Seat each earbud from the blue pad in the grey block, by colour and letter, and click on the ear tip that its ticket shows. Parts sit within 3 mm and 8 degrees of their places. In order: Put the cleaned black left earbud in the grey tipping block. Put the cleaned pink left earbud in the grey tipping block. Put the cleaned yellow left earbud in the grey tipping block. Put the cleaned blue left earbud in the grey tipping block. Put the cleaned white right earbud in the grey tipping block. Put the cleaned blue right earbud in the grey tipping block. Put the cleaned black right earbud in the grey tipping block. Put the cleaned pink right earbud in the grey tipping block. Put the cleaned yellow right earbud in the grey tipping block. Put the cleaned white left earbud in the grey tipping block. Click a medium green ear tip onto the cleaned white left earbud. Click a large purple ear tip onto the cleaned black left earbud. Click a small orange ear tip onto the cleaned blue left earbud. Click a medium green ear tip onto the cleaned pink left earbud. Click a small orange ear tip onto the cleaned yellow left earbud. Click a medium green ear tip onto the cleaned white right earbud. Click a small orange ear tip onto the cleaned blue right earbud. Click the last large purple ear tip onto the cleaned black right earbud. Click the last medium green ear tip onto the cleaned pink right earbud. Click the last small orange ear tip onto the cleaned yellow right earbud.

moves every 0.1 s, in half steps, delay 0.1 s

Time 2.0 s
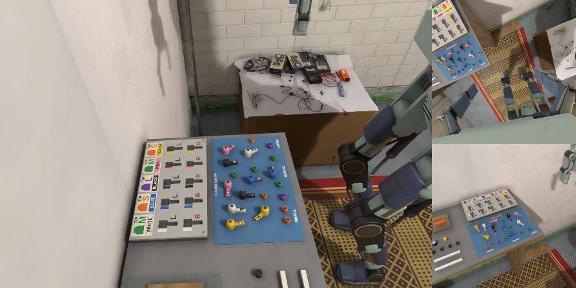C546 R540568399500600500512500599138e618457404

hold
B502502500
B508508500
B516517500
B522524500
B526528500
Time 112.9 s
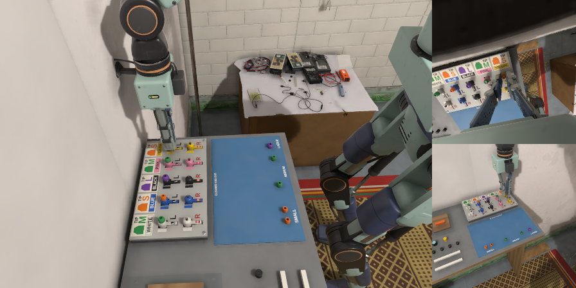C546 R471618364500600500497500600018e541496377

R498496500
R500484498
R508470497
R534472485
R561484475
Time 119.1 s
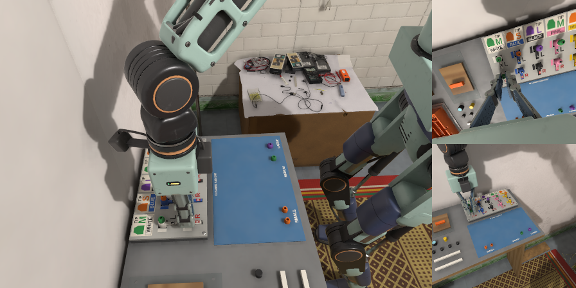C546 R485618316499600500497500600011e548497352

hold
R500508500
R500502500500500498510
R500500500500500498509
R500500500500500500500
hold
R504500499500498500500
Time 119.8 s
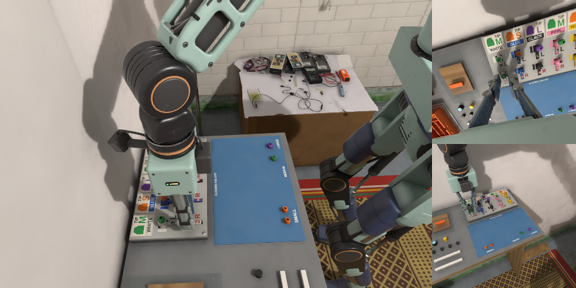C546 R485618316500600500497500600020e547497352

R523498505500484500500
R550496509500468500500
R577496513500450500500
R595498516500438500500
R606500517500432500500
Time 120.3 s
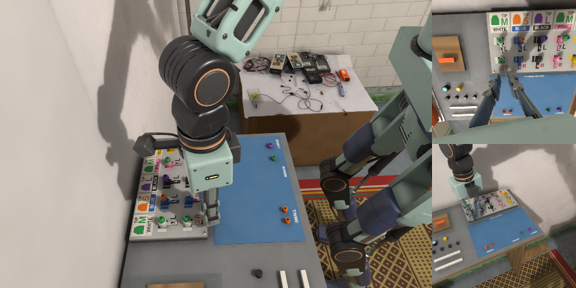C546 R498618319500600500468500595020e551490355

R606500517502432498500e531454530
R606502518502432498500
R600504517502434498500
R579504514502448498500
R554506508500466498500
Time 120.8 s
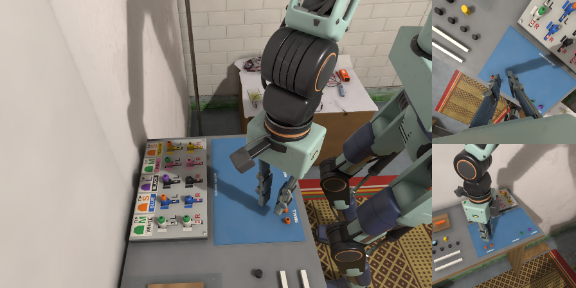C546 R526618323499600500418499557020e561478362

R527510504500482498500
R506510501
R500508500
R500504500
R500502500
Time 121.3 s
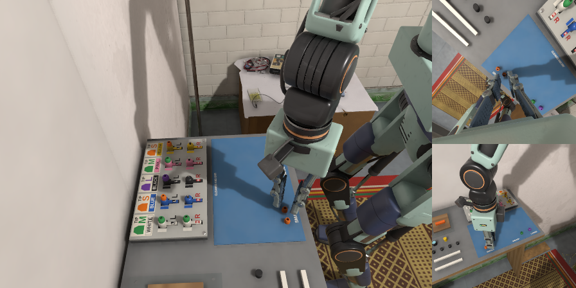C546 R531620324500600500412500547020e562476362

hold
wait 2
R498512500
R496524501
R498522500
R500510500
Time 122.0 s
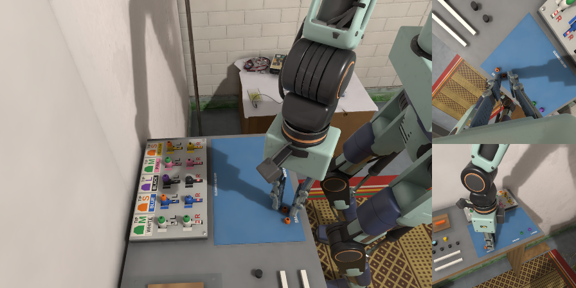C546 R530623324500600500412500547020e560478361

hold
hold
R500502500500500500488
hold
hold
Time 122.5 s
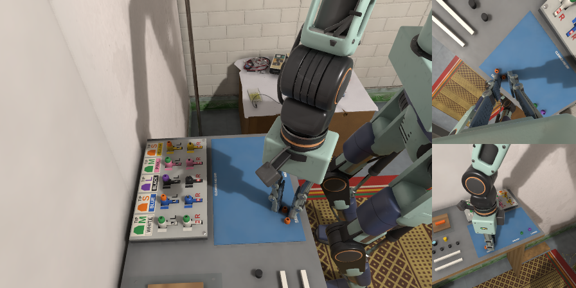C546 R530624324500600500412500547020e560479360

hold
hold
hold
R490472500500506500500
R476448502500512500500
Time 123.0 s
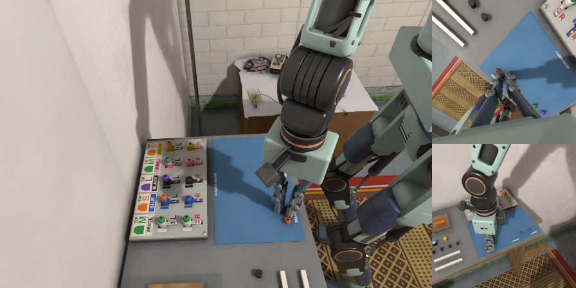C546 R530624324500600500412500547009e560479360

R446450506500526500500
R416470509500542498500
R390482510500552498500
R381486514500556500500
R378490512500560502500
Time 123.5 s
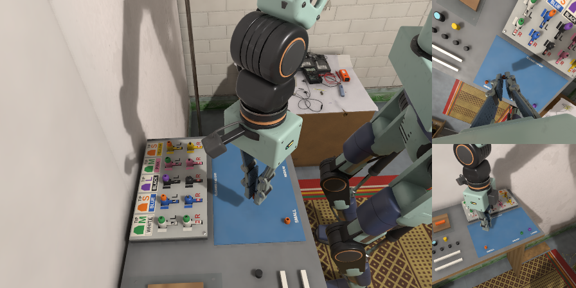C546 R512614326501600500430501571009e558479365

R384494511500558502500
R406500508500546502500
R436506506500530502500
R468510503500516502500
R490512500500504502500
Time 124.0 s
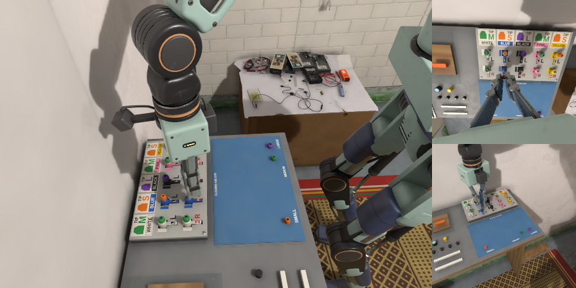C546 R485613328501600500469500595009e548491362

hold
R500502500
hold
hold
hold
R502506500500500500497
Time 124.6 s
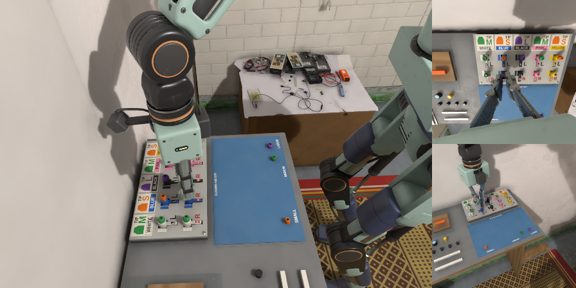C546 R484614328500600500471500596010e547493362

R502512500
R500512500
R500510500
R500508500
R500512500
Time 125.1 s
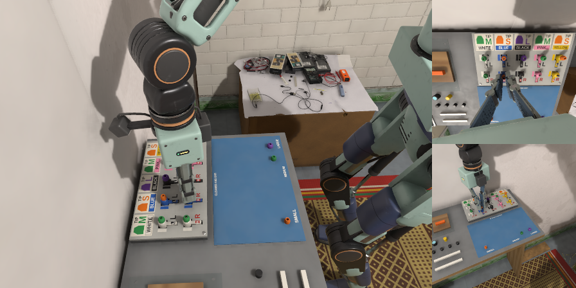C546 R484617328500600500471500596010e546494362

R500516502
R500520500
R500518500
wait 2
R500506500
R500502500500500500510
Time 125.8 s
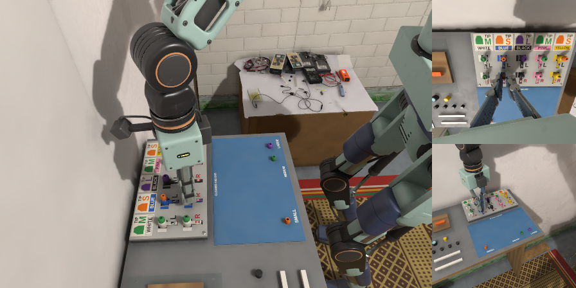C546 R484618328500600500471500596010e545494361

R500500500500500500509
hold
hold
R502496500
R502482502
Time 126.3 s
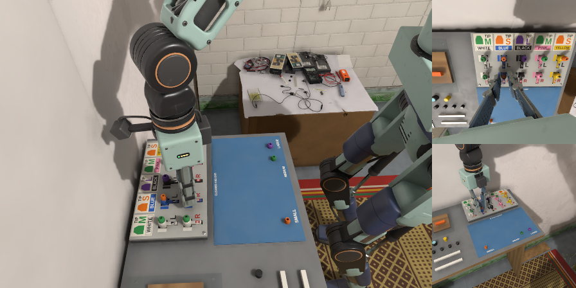C546 R484618328500600500471500596019e546494361

R509468507500502500500
R530472526500506500503
R556484548500510500500
R577492567500514500500
R591496579500516500500
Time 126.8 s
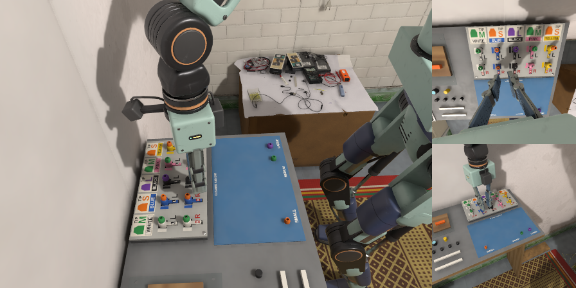C546 R491613334500600500475500597022e551486365

R595500583500516498500
R597504582500516498500
R597508581502516498500
R593512579502516498500
R576526563502512498500
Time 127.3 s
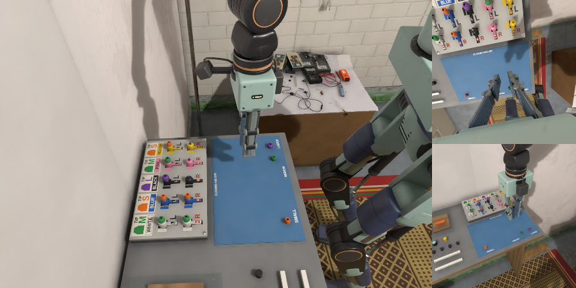C546 R516613357499600500490500600022e565471374

R553536545500508498500
R526530522
R507516507502502498500
R500508500
R498504498
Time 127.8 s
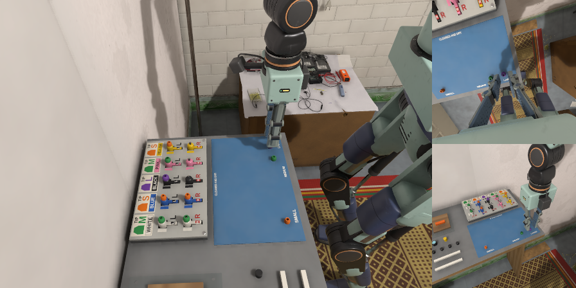C546 R528620367500600500497500600022e565470378

hold
hold
hold
R500514500
R500524500
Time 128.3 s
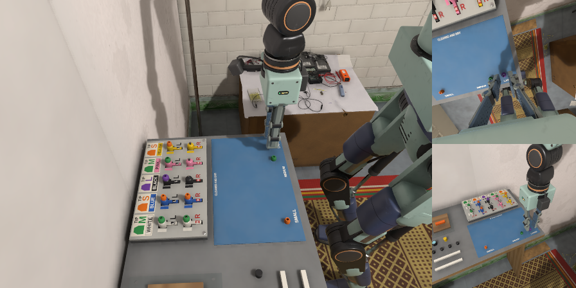C546 R528620367500600500497500600022e565471377

R500520498
R500510498
hold
hold
R500500502500500500488
hold
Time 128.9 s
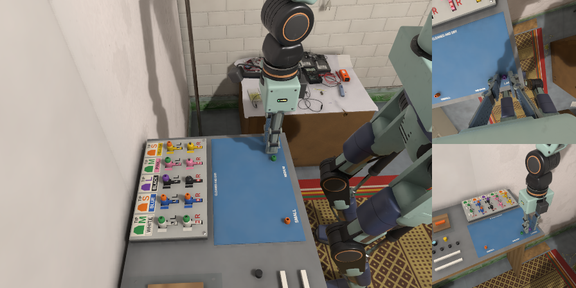C546 R528624367500600500497500600022e562473376

hold
hold
hold
hold
R484476490
R464454477
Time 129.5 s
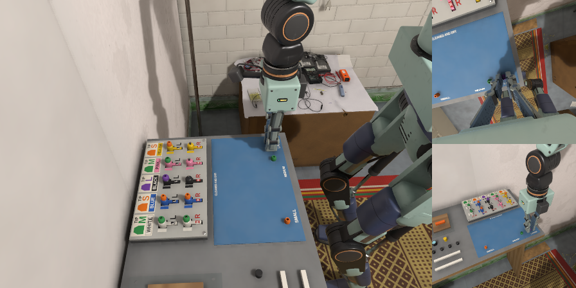C546 R528624367500600500497500600011e562473376

R431456460
R405472446
R394484439
R392488437
R389488436
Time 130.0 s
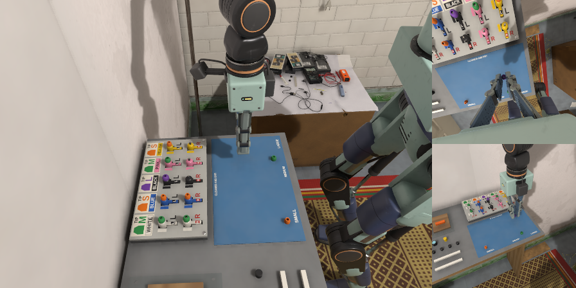C546 R508615355501600500497500600011e560476373

R396492441
R416496452
R443502468
R471506484
R491508495
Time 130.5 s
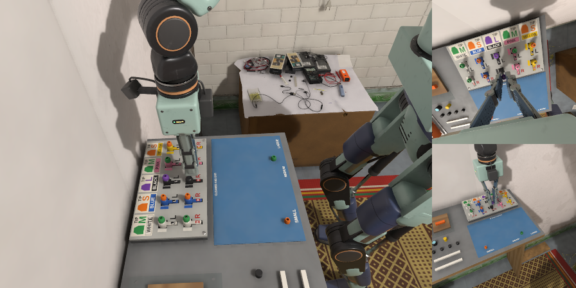C546 R484613341501600501497499600011e548489366

R498506498
R500504500
hold
hold
hold
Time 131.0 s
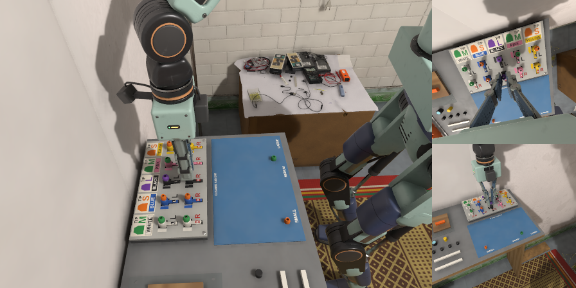C546 R483615340500600500497500600013e547490365

R500506500500500500495
R500510500
R500512500
R500510500
R500510500500500502504
